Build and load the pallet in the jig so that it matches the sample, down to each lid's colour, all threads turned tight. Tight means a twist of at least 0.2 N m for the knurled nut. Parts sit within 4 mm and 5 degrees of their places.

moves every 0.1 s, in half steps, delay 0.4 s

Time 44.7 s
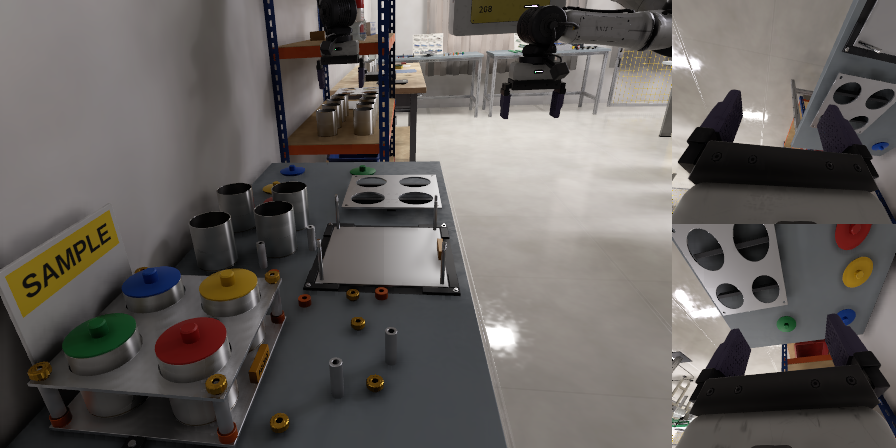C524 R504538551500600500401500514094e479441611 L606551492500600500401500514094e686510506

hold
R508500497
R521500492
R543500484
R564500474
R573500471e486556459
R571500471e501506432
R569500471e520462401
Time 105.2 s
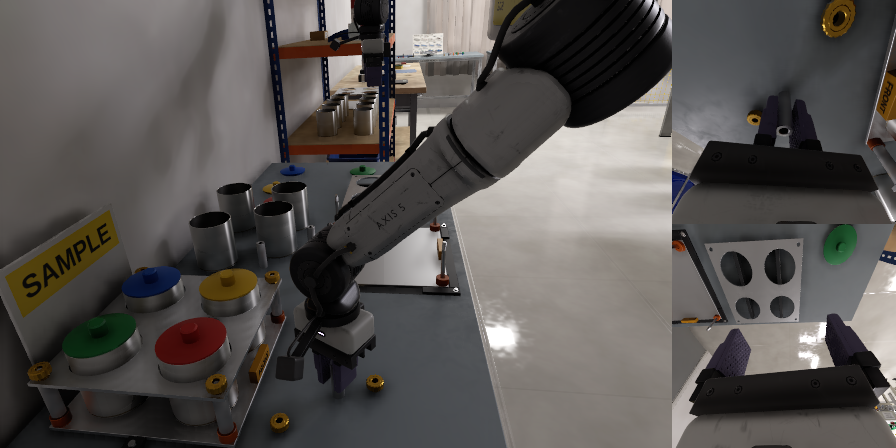C524 R525538562500600500500500600094e561442617 L496609362500600500422500562018e551505344

L516454520500498500500e512466481
L535452545500494500500
L558458573500492500500
L572464593502490500500
L578466599502488500500
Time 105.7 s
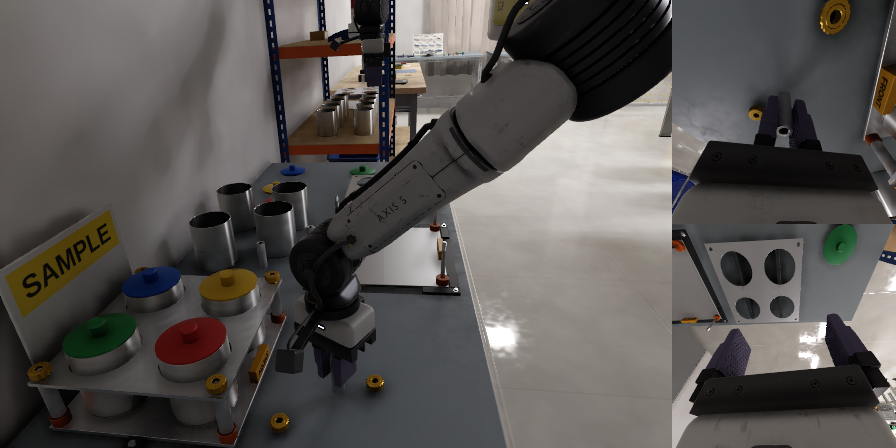C524 R525538562500600500500500600094e561442617 L496605362500600500422500562018e552502342

L578464601500488498500
L578464601500488498500e502504500
L579466603502488500500e493510507
L581466602502488500500
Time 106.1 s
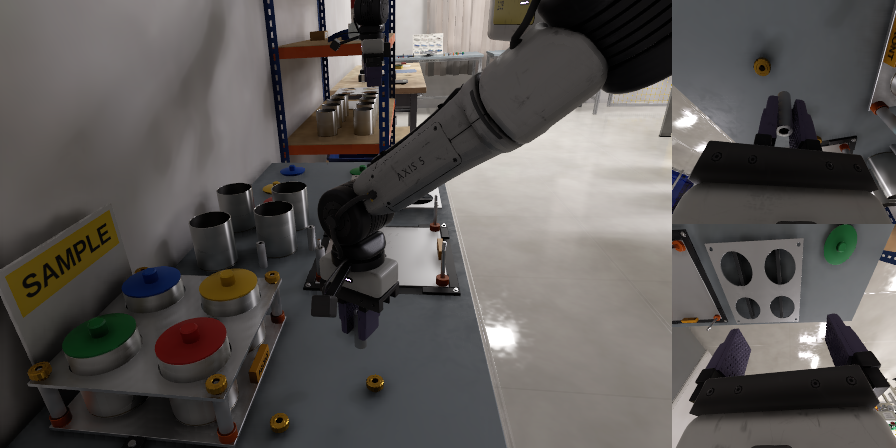C524 R525538562500600500500500600094e561442617 L507596376499600500419500558018e557497338

L580466600500488498500
L578464599500488498500
L570468594500490500500
L560472580500490500500e467538535
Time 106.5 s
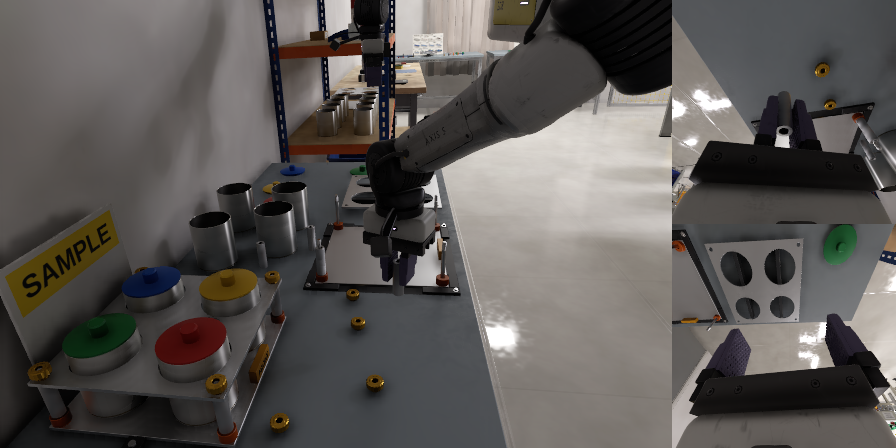C524 R525538562500600500500500600094e561442617 L525588399499600500413499550018e557499338

L546480560e473530529
L530486537502496500500e482520524
L518494520
L507498507500498500500
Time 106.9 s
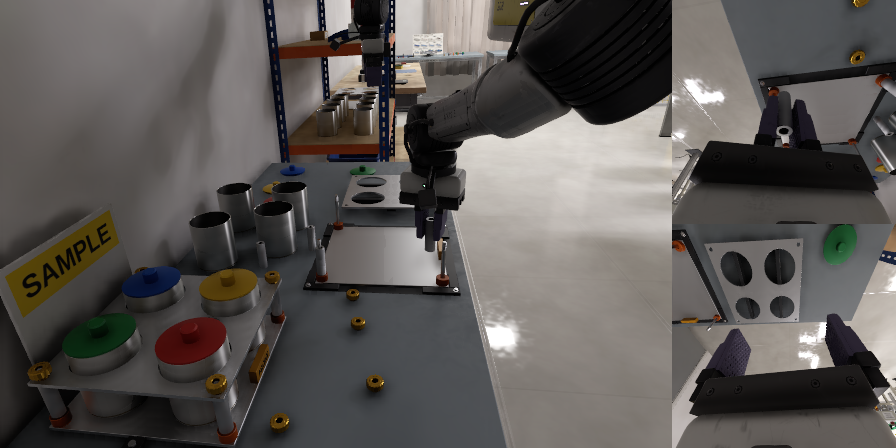C524 R525538562500600500500500600094e561442617 L539581417500600500410500544018e554505342

hold
hold
hold
hold
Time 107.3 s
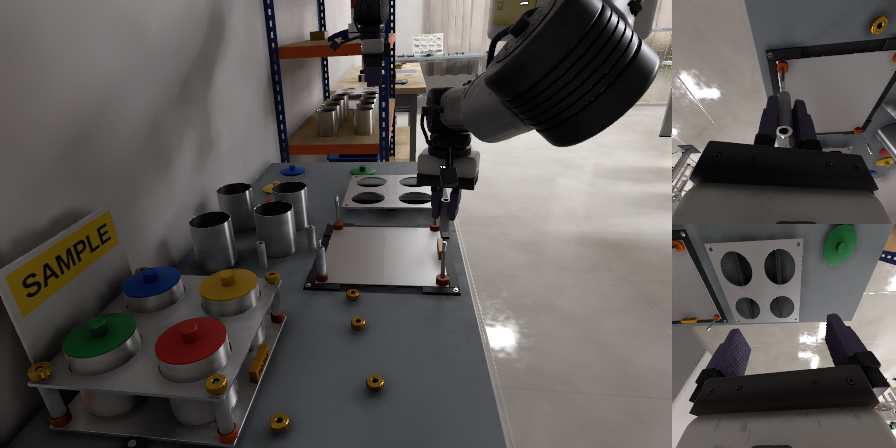C524 R525538562500600500500500600094e561442617 L546578426499600500409499540018e550510347

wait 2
L500508500
L502518502
L502524502
L500524502
L500520500
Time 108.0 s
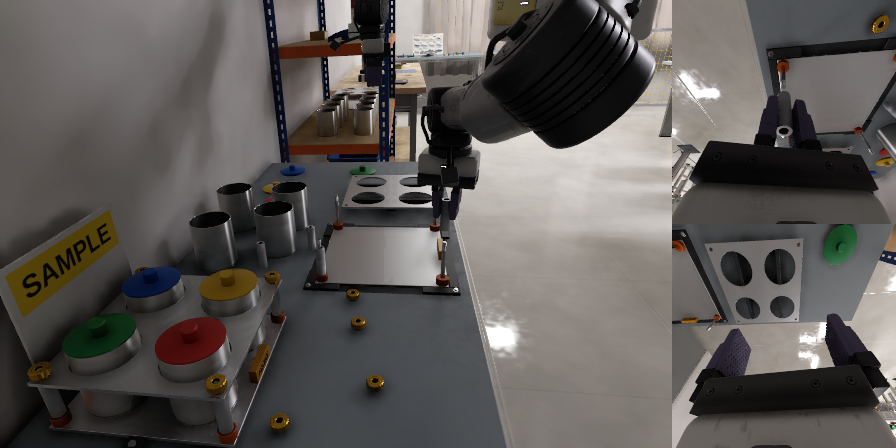C524 R525538562500600500500500600094e561442617 L546578426499600500408500540018e549510348

L500516500
L500514498
L500514500
L500524500
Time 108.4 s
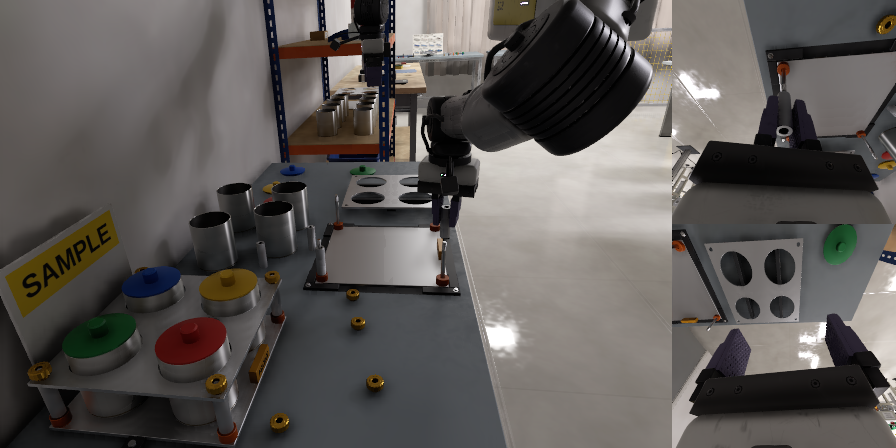C524 R525538562500600500500500600094e561442617 L546583426500600500408500540018e550512348

L500532500
L500524500
hold
L500502500
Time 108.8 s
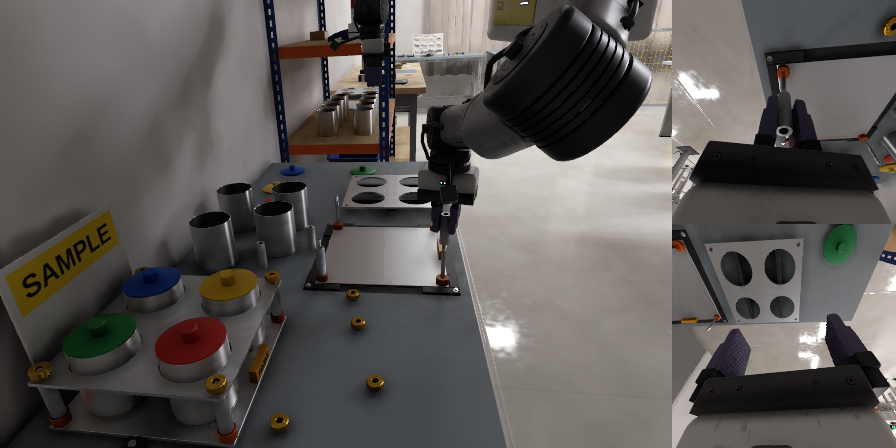C524 R525538562500600500500500600094e561442617 L546586426499600500408500540018e550514349

hold
hold
L500510500
L500524500e495506507
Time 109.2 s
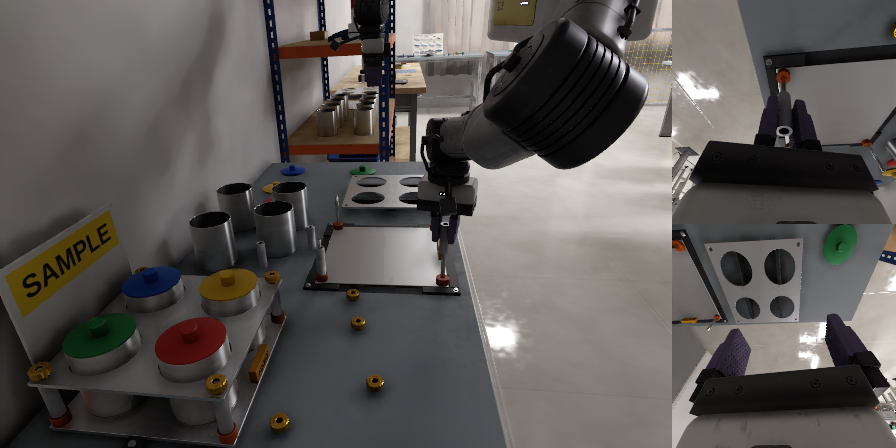C524 R525538562500600500500500600094e561442617 L546590426500600500408500540018e551516350

L500542502
L500552500
L502546500
L500534500
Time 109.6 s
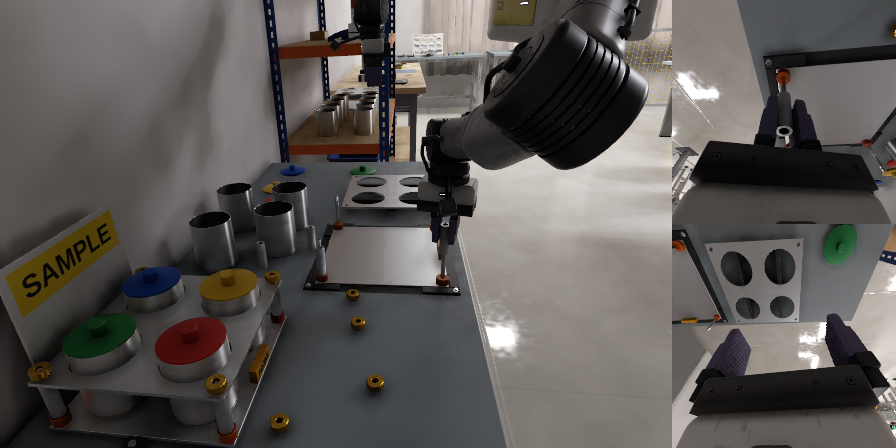C524 R525538562500600500500500600094e561442617 L546591426499600500408500540018e551516350

L498520500
L500514500500500500512
hold
hold
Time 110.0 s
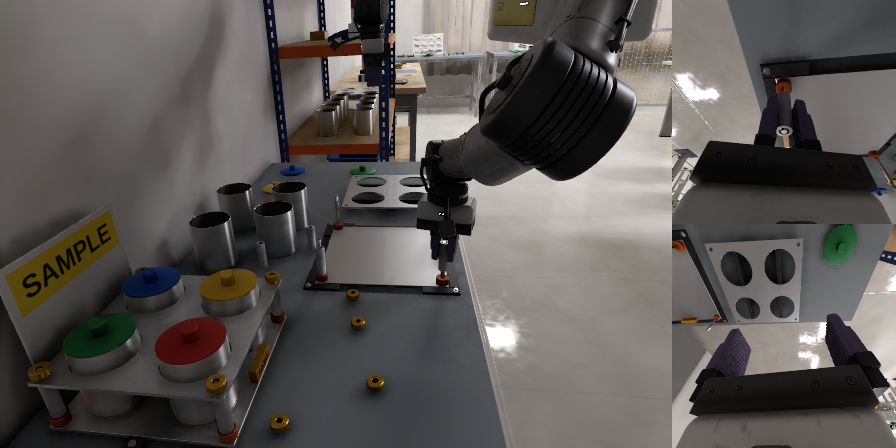C524 R525538562500600500500500600094e561442617 L547601426500600500408500540018e551520352

hold
hold
hold
hold
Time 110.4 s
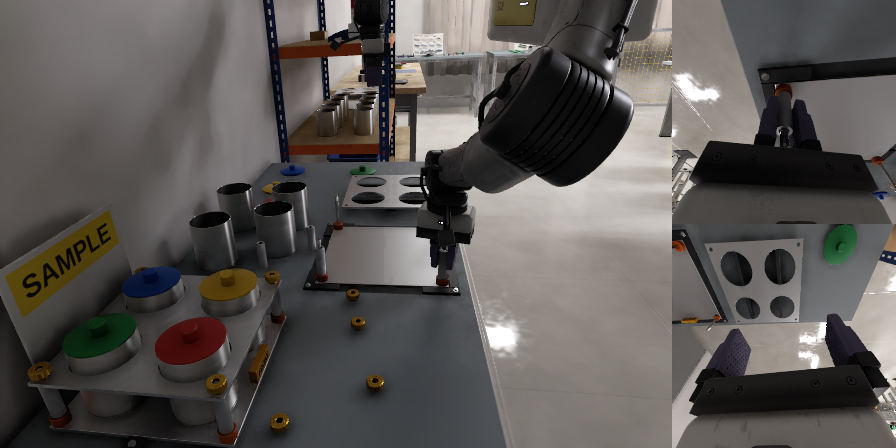C524 R525538562500600500500500600094e561442617 L547604426500600500408500540018e551521353

hold
L500488500
L500472500500500500505
L498444500e493472487
L498422500e490462483
L496410502e490460481
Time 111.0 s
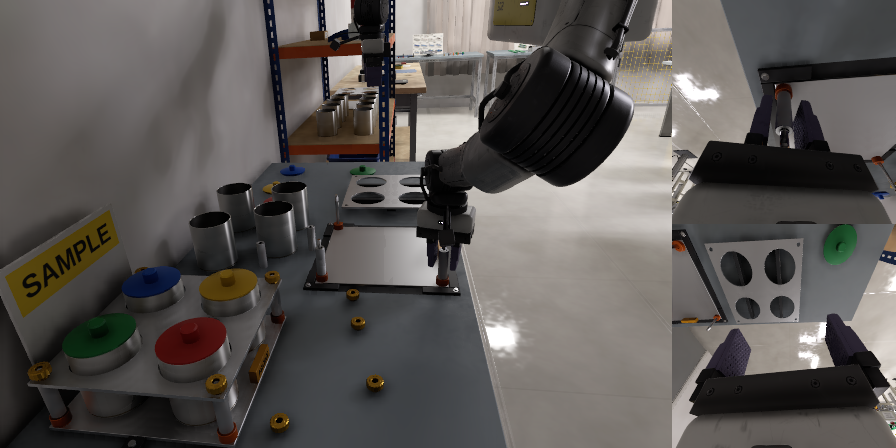C524 R525538562500600500500500600094e561442617 L547604426500600500408500540030e551521353

L494416505500504498500e487466487
L476442519500512498500e471478507
L451474535500524500500e453490529
L423502554500536500500e433500557
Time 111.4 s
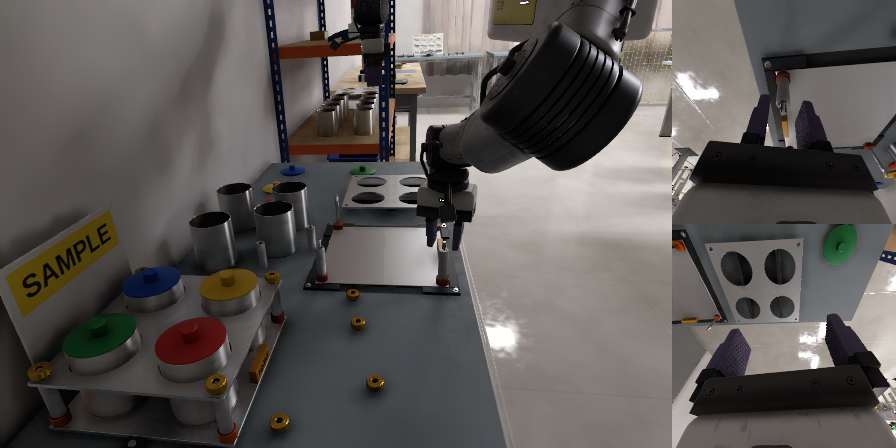C524 R525538562500600500500500600094e561442617 L546591427499600500408499540035e550516351

L406516568500546500500e423502572
L395522575500552500500e420500584
L391522577500554500500e425496590
L389522577500554500500e431494593
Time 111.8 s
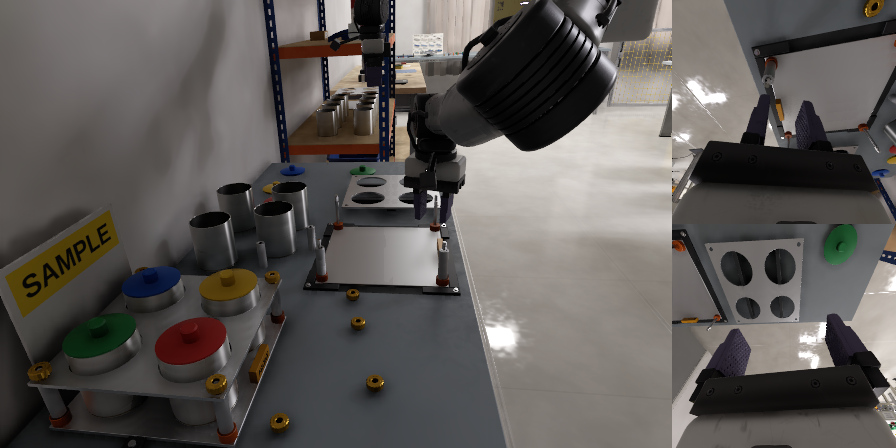C524 R525538562500600500500500600094e561442617 L537582433500600500416500554035e541512355

L389522579500554500500e437494595
L391524577500554500500e446496598
L393522575502552502500e456498599
L404520568502546502500e467498590
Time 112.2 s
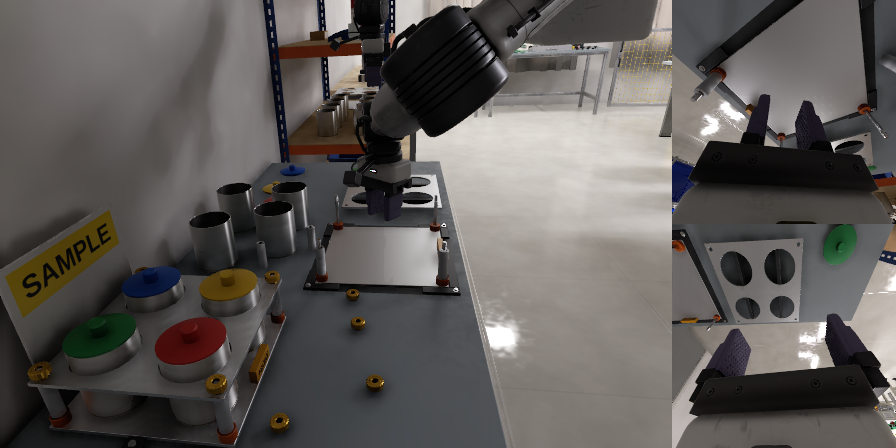C524 R525538562500600500500500600094e561442617 L518586447500600500438500578035e529512368

L421516554500538502500
L445512538500528500500
L466506522500516500500
L485504510500508502500
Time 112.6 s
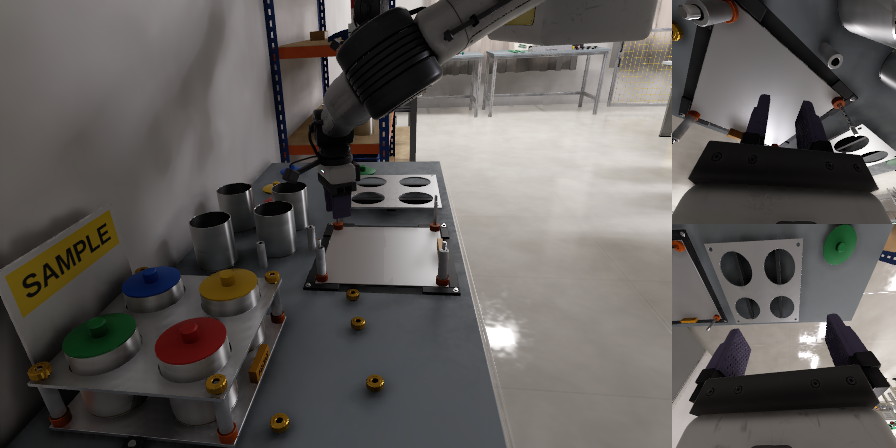C524 R525538562500600500500500600094e561442617 L495590463500600500471500596035e517511389

hold
hold
hold
hold
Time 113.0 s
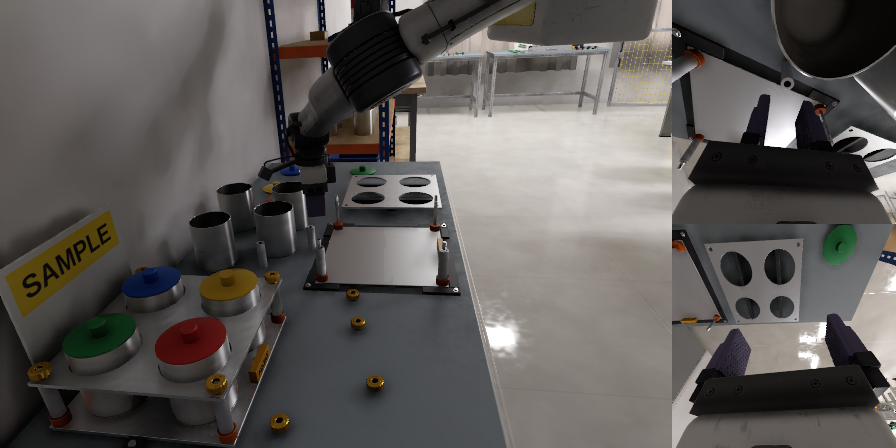C524 R525538562500600500500500600094e561442617 L485592470501600500488500599035e514511402

L500510500
L500524500
L502540500
L502550502
L502546502
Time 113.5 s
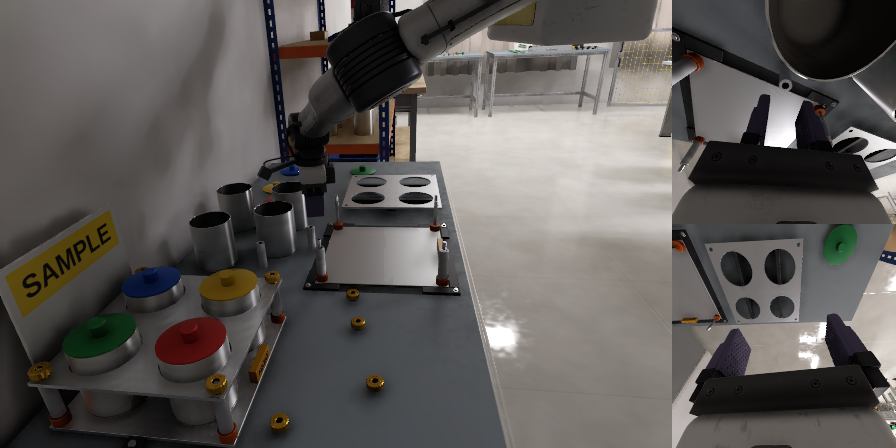C524 R525538562500600500500500600094e561442617 L485593470500600500489500599035e514511402

L500532500
L500516500500500500500
hold
L500500500
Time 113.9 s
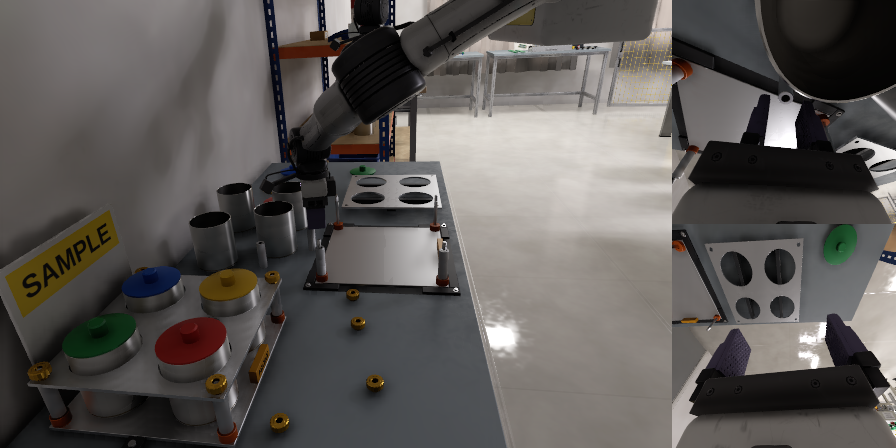C524 R525538562500600500500500600094e561442617 L485601470500600500489500599035e515516405

hold
hold
hold
L500500500500500500475
hold
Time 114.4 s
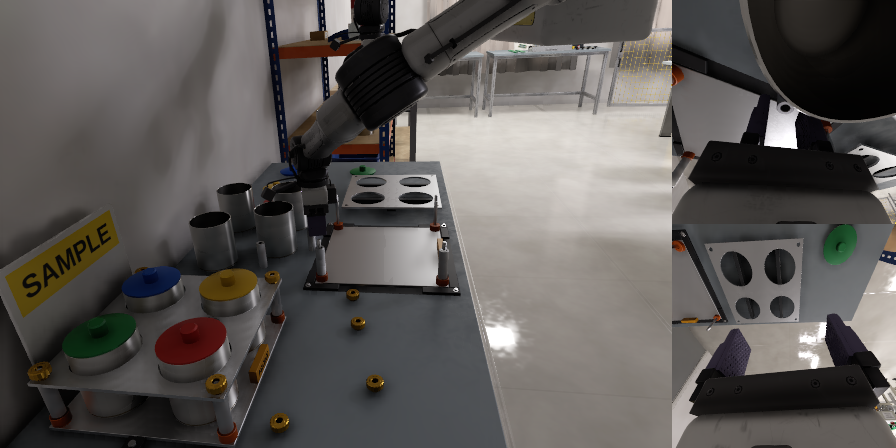C524 R525538562500600500500500600094e561442617 L485604470500600500489500599035e516518406

hold
hold
hold
hold
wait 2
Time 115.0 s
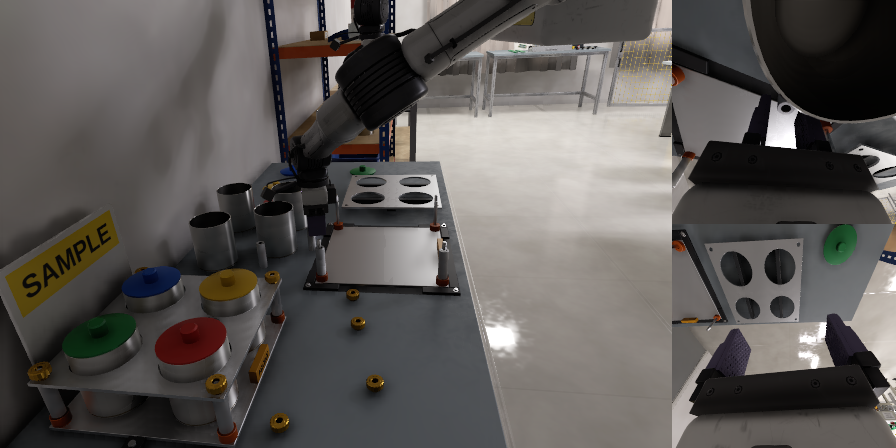C524 R525538562500600500500500600094e561442617 L485604470500600500489500599028e516518406

L500492500
L500478500e491482495
L503452506500498500500e485468487
L508422515500496500500e482458484
L522404538500488500500e481458494
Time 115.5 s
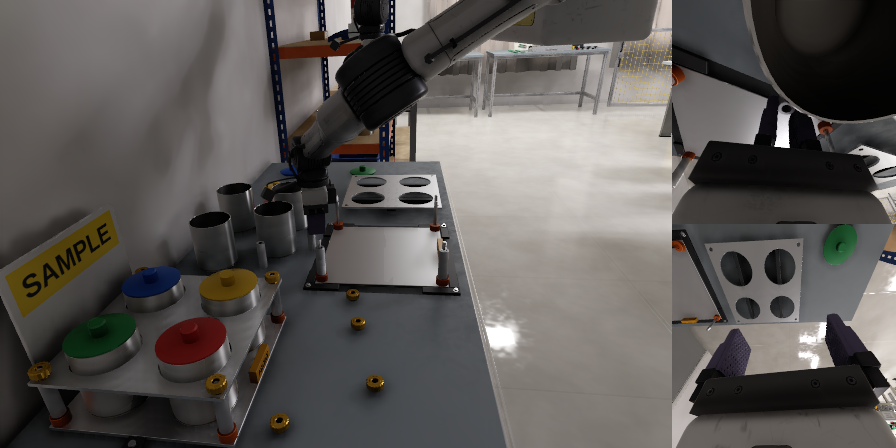C524 R525538562500600500500500600094e561442617 L485604470500600500489500599017e516518406

L541402566500478500500e480462520
L555416587500474498500e482474544
L557436591500474498500
L546456576500476500500
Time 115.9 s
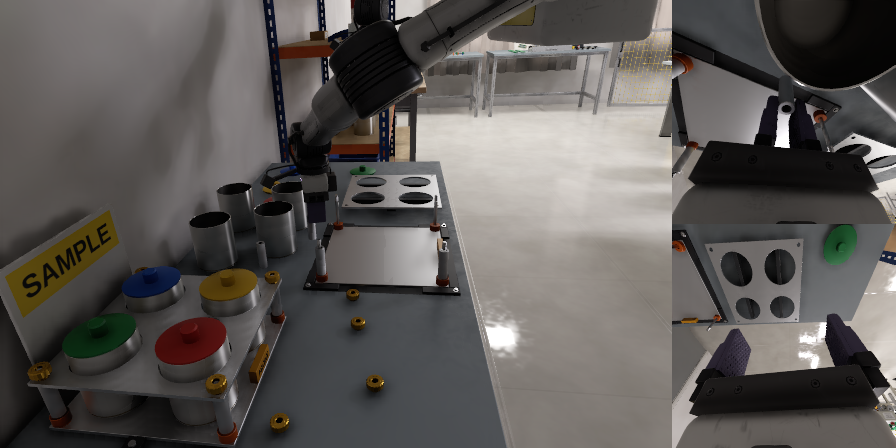C524 R525538562500600500500500600094e561442617 L486595472500600500488500599017e514513404

L531474551500484500500
L517486526500492500500
L507494509
hold
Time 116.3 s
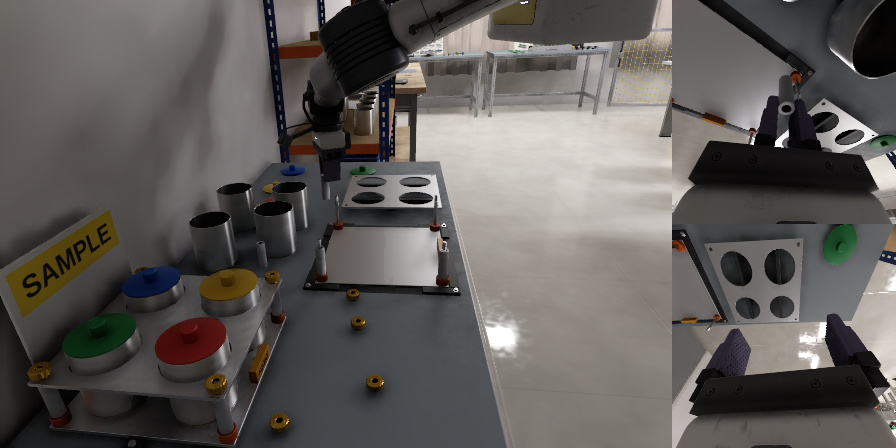C524 R525538562500600500500500600094e561442617 L495577487500600500471500596017e510507411

hold
hold
hold
hold
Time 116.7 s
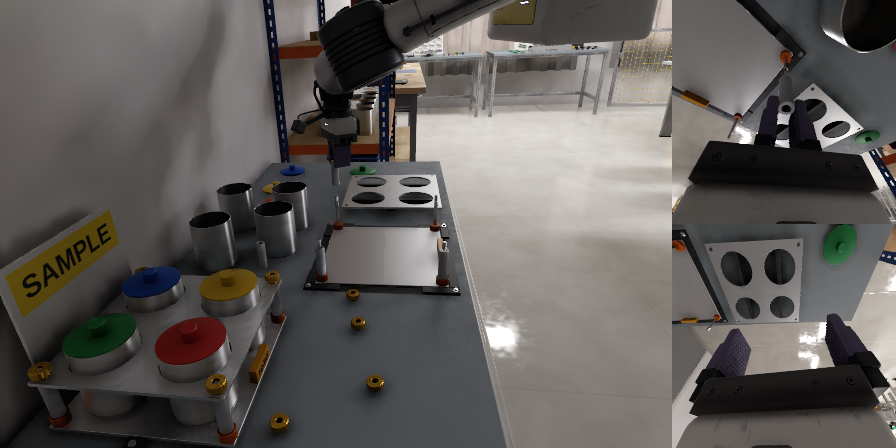C524 R525538562500600500500500600094e560442617 L500574494500600500464500593017e510507416

hold
L500510500
L500520502
L500526502
L500524502
L498518500
L500514500
L500514500
